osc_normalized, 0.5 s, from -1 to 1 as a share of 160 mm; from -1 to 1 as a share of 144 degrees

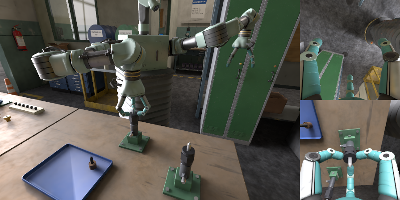R 421 -242 151, 0 0 -100, -13 99 0, 35, tips 0 -26 131, 22 11 132, -21 14 132. L 374 451 289, 0 0 -100, 0 -100 0, 142, tips 0 82 147, 71 -41 147, -71 -41 147. Base. Camera 893 -427 450, -79 44 -43, 48 88 1

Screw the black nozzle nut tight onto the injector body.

[-0.124, 0.013, 0.578, 0.000, 0.000, 0.000, 0.33, 0.000, -0.027, 0.010, 0.038, 0.025, 0.002, -0.027, 0.010, 0.003, 0.000, 0.000, 0.000, 0.000, 0.000, 0.000, -1.00, 0.000, 0.000, 0.000, 0.000, 0.000, 0.000, 0.000, 0.000, 0.000, 0.000, 0.000, 0.000]
